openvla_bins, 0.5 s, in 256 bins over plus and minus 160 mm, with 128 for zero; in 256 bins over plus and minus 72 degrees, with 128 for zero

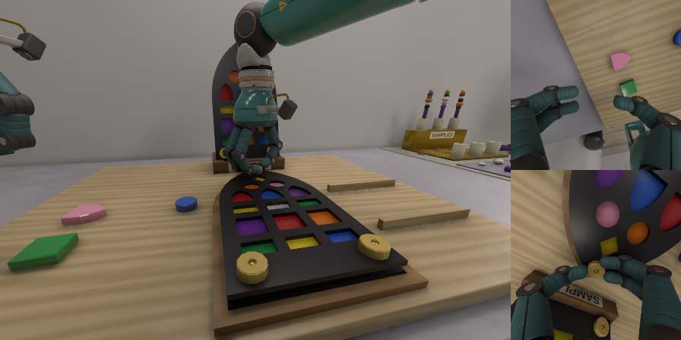R 3 3 381, 0 95 31, -72 22 -66, 17, tips 0 -19 129, 12 13 130, -12 18 131. L -283 -17 205, -1 95 31, 98 7 -19, 44, tips 0 31 129, 12 -30 130, -12 -30 131. Base. Camera 981, 0 -95 -31

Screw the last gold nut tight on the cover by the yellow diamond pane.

128 128 128 128 128 128 53 128 126 128 128 134 128 128 129 127 128 128 128 128 128 128 90 128 128 128 128 128 128 128 128 128 128 128 128
